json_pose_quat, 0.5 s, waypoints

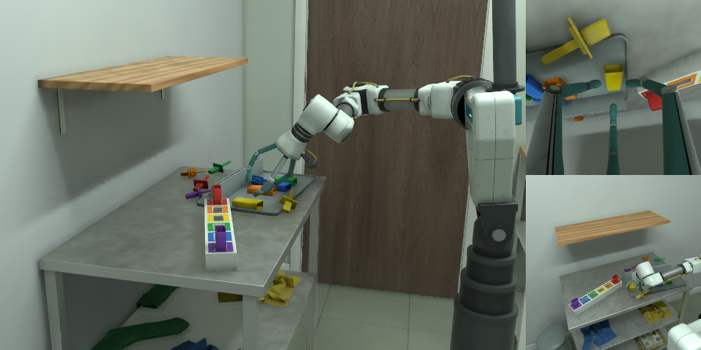R 647 -78 69, 60 -9 -80, 62 68 39, 55, tips 0 -34 200, 29 17 200, -30 17 200. Base. Camera 292 1532 567, 20 -94 -27, -98 -21 1
{"arm": {"position": [0.647, -0.078, 0.069], "rotation": [0.307, 0.390, 0.864, 0.085], "gripper": 0.055, "thumb": [0.000, -0.034, 0.200], "index": [0.029, 0.017, 0.200], "middle": [-0.030, 0.017, 0.200]}, "base": [0.000, 0.000, 0.000]}

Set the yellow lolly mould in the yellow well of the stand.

{"arm": {"position": [0.656, -0.077, 0.030], "index": [0.030, 0.018, 0.200], "middle": [-0.029, 0.017, 0.200]}}
